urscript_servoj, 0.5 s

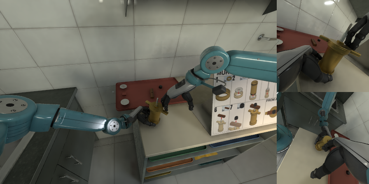R joints 119 62 -102 118 103 -69 -11, 438 -235 122, -11 -25 -96, 41 87 -27, 84, tips 15 -3 124, 23 96 126, 6 97 125. L joints 96 12 -125 94 137 25 28, 479 -147 13, -23 -88 -42, -97 26 -1, 37, tips 14 -9 124, 14 -77 125, 6 -45 62. Torso joints 232. Base. Head -10 40. Camera 183 -15 455, 75 -13 -64, -17 -98 0
servoj([2.0849, 1.0901, -1.7827, 2.0658, 1.7933, -1.2018, -0.1859]) # right
rq_move(31) # right
set_thumb([0.015, -0.003, 0.124]) # right
set_index([0.023, 0.096, 0.126]) # right
set_middle([0.006, 0.097, 0.125]) # right
servoj([1.6686, 0.2122, -2.1749, 1.6478, 2.3870, 0.4322, 0.4818]) # left
rq_move(157) # left
set_thumb([0.014, -0.009, 0.124]) # left
set_index([0.014, -0.077, 0.125]) # left
set_middle([0.006, -0.045, 0.062]) # left
set_torso([0.232])
set_base([0.000, 0.000, 0.0000])
set_head([-0.1748, 0.6987])

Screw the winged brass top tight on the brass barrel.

servoj([2.0973, 0.8997, -1.7881, 2.1305, 1.7426, -1.1374, 0.0708]) # right
set_index([0.025, 0.095, 0.126]) # right
set_middle([0.006, 0.098, 0.125]) # right
servoj([1.6679, 0.2108, -2.1766, 1.6456, 2.3910, 0.4333, 0.4816]) # left
rq_move(197) # left
set_thumb([0.017, -0.044, 0.118]) # left
set_index([0.019, -0.045, 0.116]) # left
set_base([0.000, 0.000, 0.0001])
